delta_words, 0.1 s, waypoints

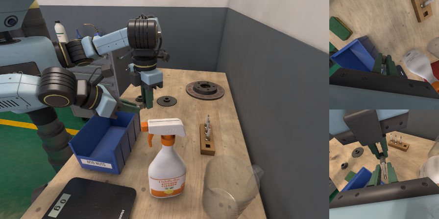R -96 289 422, 68 58 46, 56 0 -83, 18. L -55 290 451, 0 100 0, 57 0 -82, 13. Camera 489, 0 57 82, 100 0 0

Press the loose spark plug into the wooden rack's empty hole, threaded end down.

R right 0 tipaway 0 close 18 L down 1 close 13
